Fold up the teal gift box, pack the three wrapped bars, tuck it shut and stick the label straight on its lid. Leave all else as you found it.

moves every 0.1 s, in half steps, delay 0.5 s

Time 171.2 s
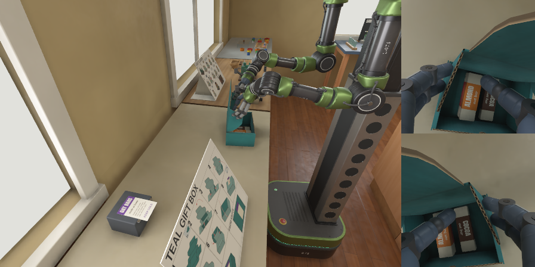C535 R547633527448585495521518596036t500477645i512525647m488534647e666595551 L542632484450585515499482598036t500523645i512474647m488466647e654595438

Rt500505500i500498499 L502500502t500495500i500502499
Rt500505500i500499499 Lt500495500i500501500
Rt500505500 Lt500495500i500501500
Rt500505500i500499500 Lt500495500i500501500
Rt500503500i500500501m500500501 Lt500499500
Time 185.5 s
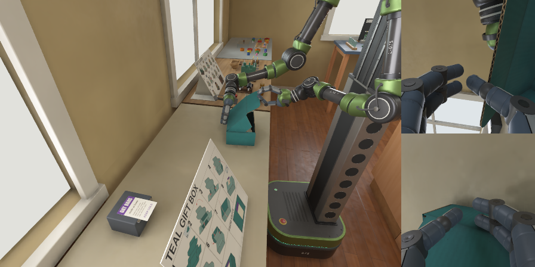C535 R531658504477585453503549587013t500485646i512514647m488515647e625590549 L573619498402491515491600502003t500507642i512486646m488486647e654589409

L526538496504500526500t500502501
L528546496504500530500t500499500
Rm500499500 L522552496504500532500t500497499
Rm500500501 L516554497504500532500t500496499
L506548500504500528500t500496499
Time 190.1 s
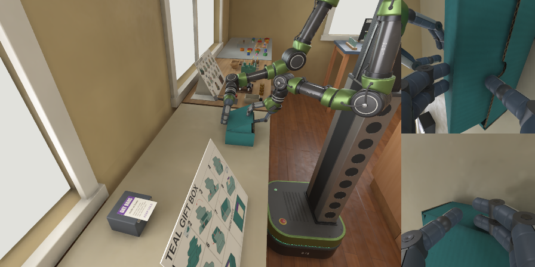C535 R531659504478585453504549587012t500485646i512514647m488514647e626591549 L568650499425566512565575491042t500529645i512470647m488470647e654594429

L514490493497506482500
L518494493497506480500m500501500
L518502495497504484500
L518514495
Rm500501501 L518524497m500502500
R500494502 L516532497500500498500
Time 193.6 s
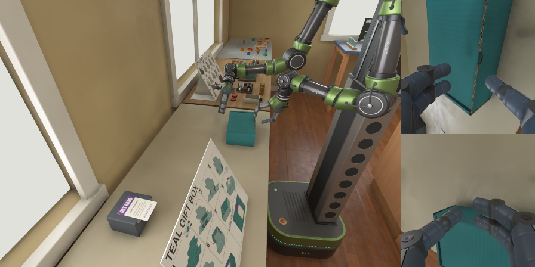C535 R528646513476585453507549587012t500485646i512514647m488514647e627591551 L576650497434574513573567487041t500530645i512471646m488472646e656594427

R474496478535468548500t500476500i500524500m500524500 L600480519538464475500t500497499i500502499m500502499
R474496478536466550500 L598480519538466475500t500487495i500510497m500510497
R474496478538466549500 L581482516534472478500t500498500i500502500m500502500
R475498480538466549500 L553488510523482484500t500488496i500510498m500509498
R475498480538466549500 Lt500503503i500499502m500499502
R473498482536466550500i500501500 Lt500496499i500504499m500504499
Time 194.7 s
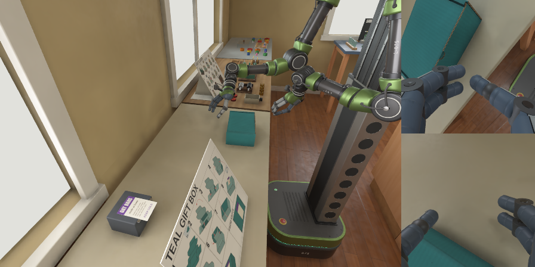C535 R518646506446579472459504591072t500454646i512544647m488544647e627591547 L599645501446582519583548528005t500510643i512489645m488488645e662590414

R473498482536466550500
R473500482536466550500
R475500484535468548500
R477500486533470542500
R485500491522480529500
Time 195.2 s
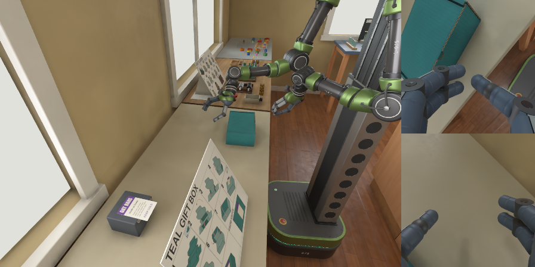C535 R512645503426562475444463574073t500454646i512544647m488544647e627591545 L599646502446582520583548528009t500513645i512487646m488487646e662590414

hold
R500498498
hold
hold
B502502502
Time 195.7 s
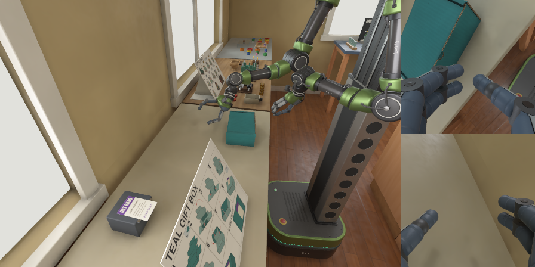C535 R505645498414540468449426545073t500454646i512544647m488544647e626590543 L599646502446582520583548528011t500515645i512486646m488486646e662590414

B508507508
B516514516
B524522523
B532529530
B538534537
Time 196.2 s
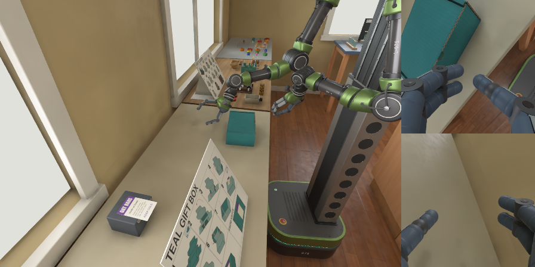C535 R504645498413536466452421539073t500454646i512544647m488544647e626590543 L599646502446582520583548528011t500515645i512486646m488486646e662590414

B543539542
B546542546
B547544548
B548545549
B547545548
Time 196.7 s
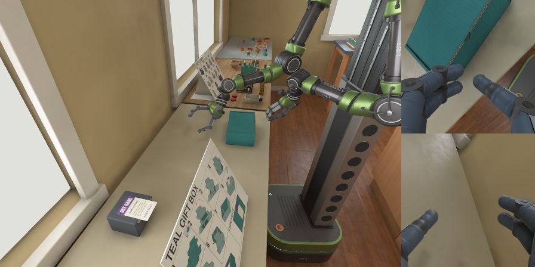C535 R494644479416536460449422536073t500454646i512544647m488544647e611590532 L589645489445582516581548534011t500515645i512486646m488486646e657590405

B545542545
B541538541
B537533537
B531528531
B524521523
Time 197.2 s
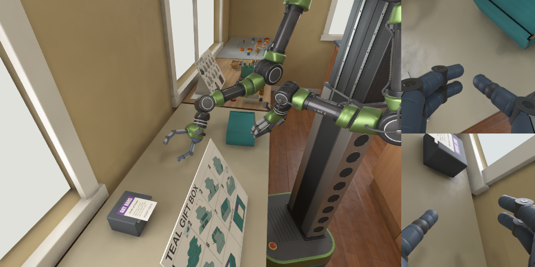C535 R471645421425536445443422525073t500454646i512544647m488544647e580590500 L562646449443582505573548549011t500515645i512486646m488486646e646590383

B515514515
B507506507
hold
hold
hold
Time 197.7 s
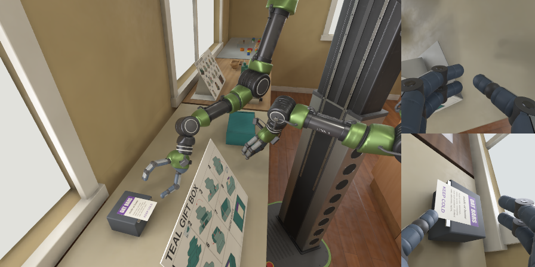C535 R462645376433537435440422517073t500454646i512544647m488544647e558590468 L548646417443582497566548559011t500515645i512486646m488486646e641590362

hold
hold
hold
hold
hold
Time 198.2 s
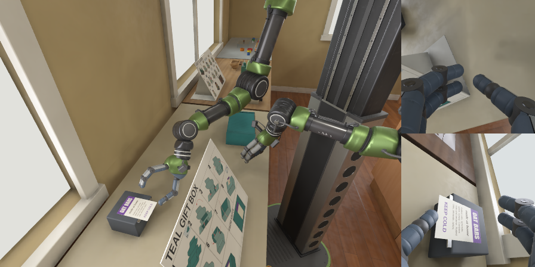C535 R461644371434536434440422516073t500454646i512544647m488544647e554591462 L547645413443582496564548560011t500515645i512486646m488486646e640590358

hold
hold
hold
hold
R503516497t500504500i500495500m500495500
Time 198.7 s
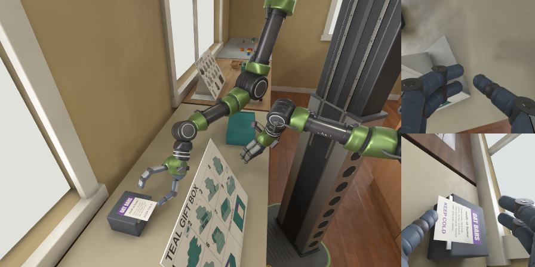C535 R461645370435537434440422516073t500454646i512544647m488544647e554590461 L546646412443582496564548560011t500515645i512486646m488486646e640590358

R506536494499498502500
R507554492t500504500i500495500
R506560489t500504500i500495500m500495500
R503560491t500505500i500495500m500495500
R500554489t500505500i500495500m500495500
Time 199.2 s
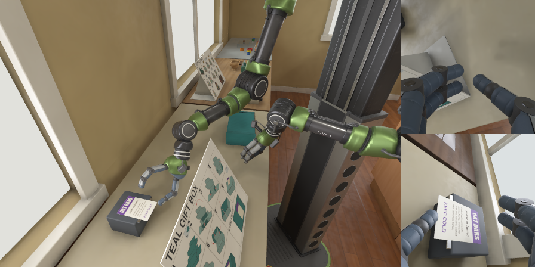C535 R461645371434536434440422516073t500454646i512544647m488544647e554590462 L546646413443582496564548560011t500515645i512486646m488486646e640590358

R495540492t500505500i500495500m500495500
R488524493t500505500i500495500m500495500
R482512496t500505500i500495500m500495500
R477502498t500506500i500495500m500494500
R478500501t500506500i500495500m500494500
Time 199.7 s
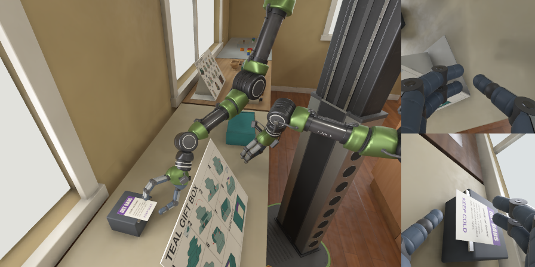C535 R462657368435536433441421516059t500461646i512536647m488536647e550589458 L546646413443582496564548560011t500515645i512486646m488486646e640590358

R480498503t500506500i500495500m500494500
R486498503t500506500i500495500m500494500
Rt500506500i500495500m500494500
R499496502t500506500i500495500m500494500
R502492501t500506500i500495500m500494500
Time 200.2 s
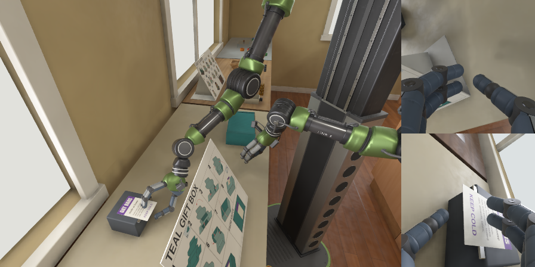C535 R459661367435536433441421516046t500468646i512530647m488530647e544585453 L546646413443582496564548560011t500515645i512486646m488486646e640590358

R504492499t500506500i500495500m500494500
R506492500t500506500i500495500m500494500
R506492500t500506500i500495500m500494500
R506492500t500506500i500495500m500494500
R506492500t500506500i500495500m500494500
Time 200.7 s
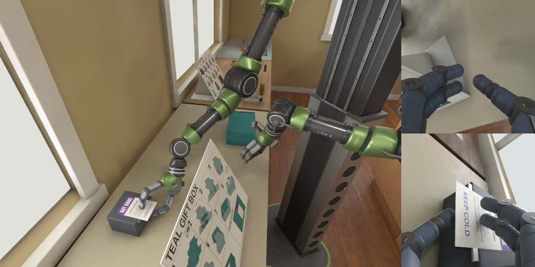C535 R455661367435536433441421516027t500478646i512522647m488521647e541583452 L546646413443582496564548560011t500515645i512486646m488486646e640590358

R508494501t500506500i500495500m500493500
R508494501t500506500i500495500m500499499
R508496501t500506500i500494500
R509498499t500504499i500494499
R509498499i500494500
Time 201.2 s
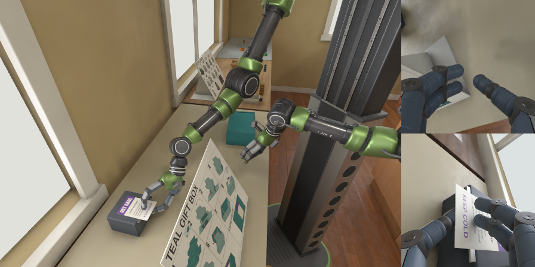C535 R456660367435536433441421516012t500486646i512516647m488513647e542584453 L546646413443582496564548560011t500515645i512486646m488486646e640590358

R508498501t500504498i500499499m500496499
Rt500507496i500497498m500492497
Rt500511495i500495497m500490497
Ri500493497
R502500501i500492497m500491497
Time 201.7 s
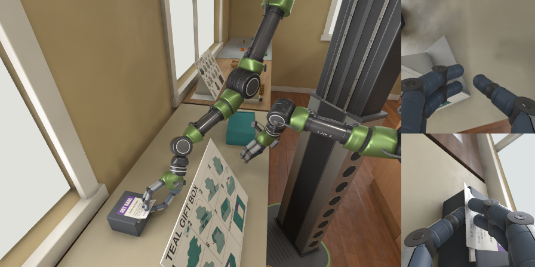C535 R457659367435536433441421516000t500493646i512508647m488513647e544585454 L546646413443582496564548560011t500515645i512486646m488486646e640590358

hold
Rt500508496
hold
R502492501
R499478502
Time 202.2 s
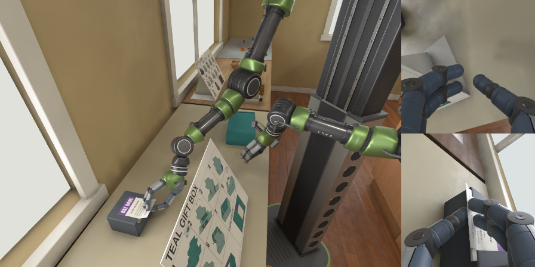C535 R458659366435536433441421516000t500496645i512508646m488512647e544585454 L546646413443582496564548560011t500515645i512486646m488486646e640590358

R497460501t500506497i500494497m500493497
R499442502t500506498m500494498
R499432502t500505498m500495498
R501428503
R505430515501498503500i500494498
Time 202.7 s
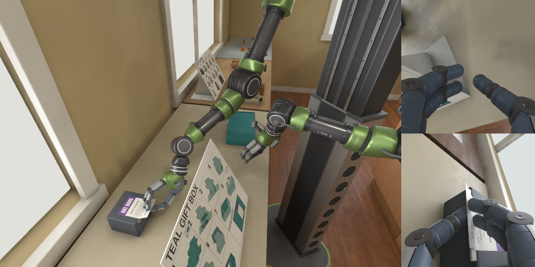C535 R458659367435536433441421516000t500496645i512508646m488511647e544585454 L546646413443582496564548560011t500515645i512486646m488486646e640590358

R519436537500494506500
R532448565500488513500
R547466594498484516500t500507497i500493497m500494498
R556482610499480521500i500492496m500493497
R560492617498480523500t500508496
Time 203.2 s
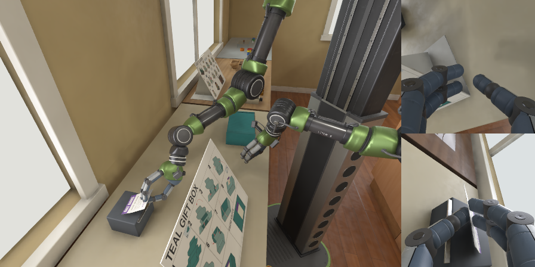C535 R457647367435536433440421516000t500496645i512508646m488511647e548588457 L546646413443582496564548560011t500515645i512486646m488486646e640590358

R562494618498478523500
R560494617498478523500
R560494615498478523500
R560494615498480523500
R560494615499480521500
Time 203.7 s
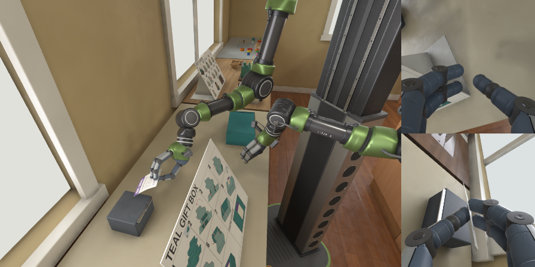C535 R466637383439530427447416509000t500496645i512507646m488510647e561593469 L546646413443582496564548560011t500515645i512486646m488486646e640590358

R560494615499480521500
R556494603500482519500
R546496585498484516500
R532496558498488512500
R516498531
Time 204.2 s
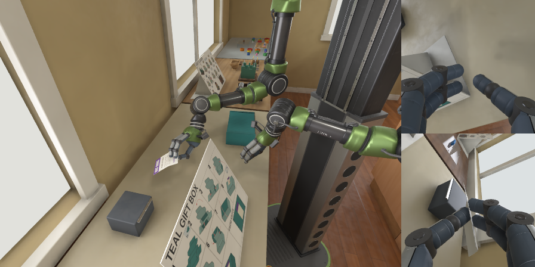C535 R479636409448520417461408503000t500496645i512508646m488510647e580595481 L546646413443582496564548560011t500515645i512486646m488486646e640590358

Rt500506498i500493497m500494498
R501500503t500504498i500494497m500495498
hold
hold
Rt500505498i500494498
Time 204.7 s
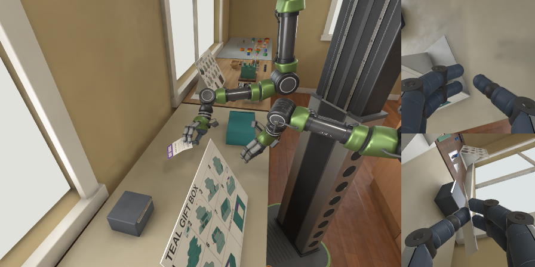C535 R489635427456513411472404499000t500496645i512508646m488510647e593594481 L546646413443582496564548560011t500515645i512486646m488486646e640590358

hold
R499500502
hold
hold
hold
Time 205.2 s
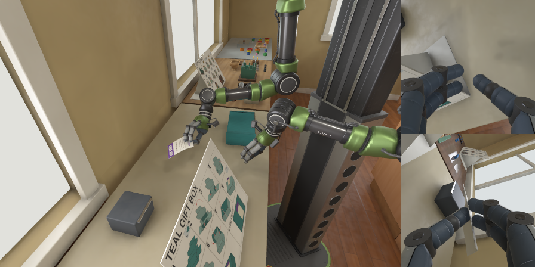C535 R489635428457513411473404500000t500495645i512507646m488510647e593594481 L546646413443582496564548560011t500515645i512486646m488486646e640590358

R502500501 B500500499
B495500492
B487500479
B479501464
B471501451
B464501441
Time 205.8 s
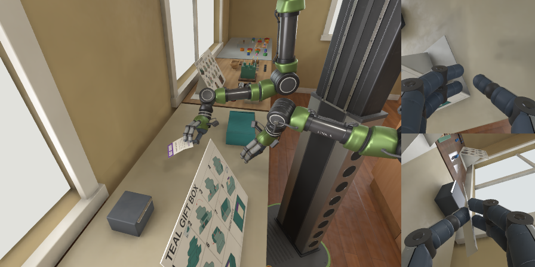C535 R489635428457513411473404500000t500495645i512507646m488510647e593594481 L546646413443582496564548560011t500515645i512486646m488486646e640590358

B460502434
B458503429
B457502428
B459502431
B463502437
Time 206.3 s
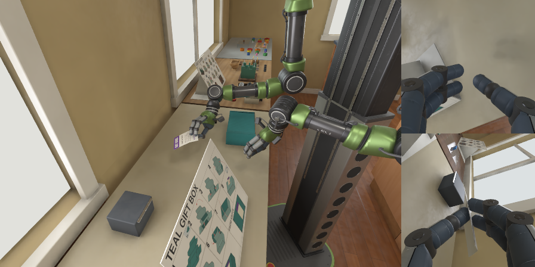C535 R496636443448513416472404502000t500495645i512507646m488510647e606594485 L552646422443582502570548553011t500515645i512486646m488486646e640590358

B469502446
B475501457
B483500471
B492500487
hold
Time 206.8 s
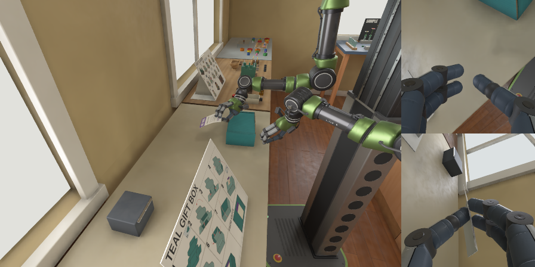C535 R526635478428513432474404509000t500495645i512507646m488510647e641594490 L574645443445582517581548533011t500515645i512486646m488486646e642590359

hold
hold
hold
hold
hold
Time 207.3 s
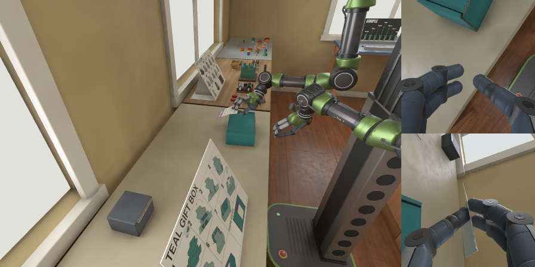C535 R545635493419513443476404513000t500495645i512507646m488510647e660594489 L587645451447582524585548521011t500515645i512486646m488486646e642590359

hold
hold
hold
R509502507500498502500 L483498519507488491500
R522504515503496504500 L463496538513474480500
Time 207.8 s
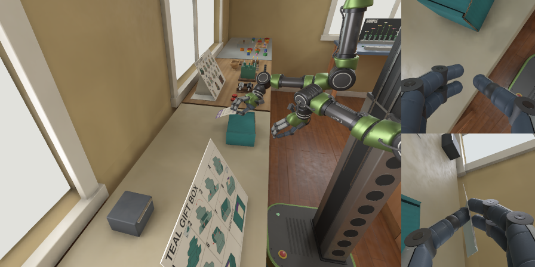C535 R543635492419513443476404513000t500495645i512507646m488510647e660594489 L586646452448582524585548522011t500515645i512486646m488486646e642590359

R538508525503494506500t500504498i500493496 L444494557520460471500
R547510531503492510500 L435494567525454466500
R556512538506490511500 L430494571526450462500
R561514541506488511500 L428494572528450461500
R565516543506488511500 L426494572528450461500
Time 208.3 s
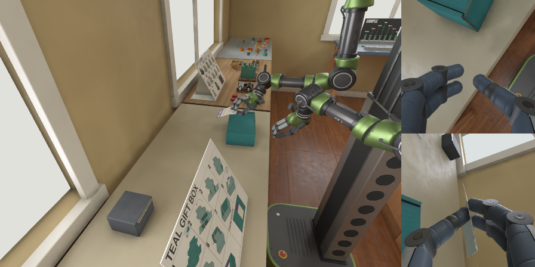C535 R543635492419513442476404513000t500495645i512507646m488510647e660594489 L586646452448582524585548522011t500515645i512486646m488486646e642590360

R563520543506488511500t500506498 L428494572528450461500
R558522538506490511500t500507498i500493497m500494498 L428494572526450462500
R552526533505490509500t500508497i500492496m500493497 L428494572526448462500
R542524526505492507500t500507497 L428494572528448461500
R531522519503494506500t500505498i500492497m500494498 L430494569529450463500
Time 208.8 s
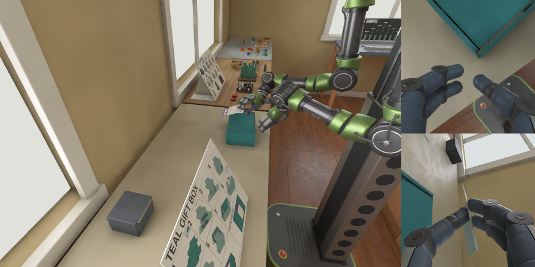C535 R554638500422510438481402508000t500495645i512507645m488510647e660594485 L572645466463590524580518557011t500515645i512486646m488486646e635595377

R520512511t500504498i500493497m500495498 L437496562525454466500
L447496553522462472500
L467496533513474482500
Ri500494497
hold
